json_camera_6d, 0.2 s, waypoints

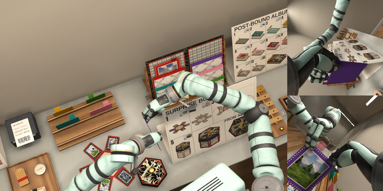R 17 83 1444, -44 61 66, -78 10 -61, 0, tips 12 33 104, 20 43 106, 5 43 105. L 41 156 1428, 11 -1 99, -88 47 10, 0, tips 12 -33 104, 20 -42 105, 5 -42 105. Base. Camera 1676, 0 -42 -91
{"right": {"position": [0.017, 0.083, 1.444], "rotation": [0.439, 0.787, -0.433, -0.785, 0.100, -0.612], "gripper": 0.000, "thumb": [0.012, 0.033, 0.104], "index": [0.020, 0.043, 0.106], "middle": [0.005, 0.043, 0.105]}, "left": {"position": [0.041, 0.156, 1.428], "rotation": [0.464, 0.885, -0.043, -0.879, 0.466, 0.104], "gripper": 0.000, "thumb": [0.012, -0.033, 0.104], "index": [0.020, -0.042, 0.105], "middle": [0.005, -0.042, 0.105]}, "base": [0.000, 0.000, 0.000]}

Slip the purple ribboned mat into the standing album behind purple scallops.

{"right": {"position": [0.017, 0.083, 1.444], "rotation": [0.439, 0.787, -0.433, -0.785, 0.101, -0.612], "gripper": 0.000, "thumb": [0.013, 0.044, 0.100], "index": [0.018, 0.037, 0.103], "middle": [0.005, 0.039, 0.103]}, "left": {"position": [0.041, 0.155, 1.427], "rotation": [0.464, 0.885, -0.043, -0.879, 0.466, 0.103], "gripper": 0.000, "thumb": [0.012, -0.034, 0.104], "index": [0.020, -0.042, 0.105], "middle": [0.005, -0.042, 0.105]}, "base": [0.000, 0.000, 0.000]}
